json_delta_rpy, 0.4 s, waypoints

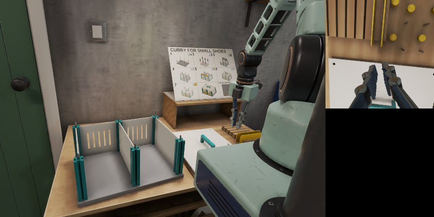R 467 -248 125, 6 -4 -100, -94 -33 -4, 14. Base. Camera -166 328 453, 89 -32 -33, -32 -95 4

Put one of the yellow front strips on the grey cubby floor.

{"arm": {"position": {"x": 4.0, "y": -111.8, "z": -34.4}, "rotation": {"roll": 2.3, "pitch": 3.4, "yaw": -19.6}}, "base": {"forward": -0.1, "left": 0.0, "turn_left": 0.0}}
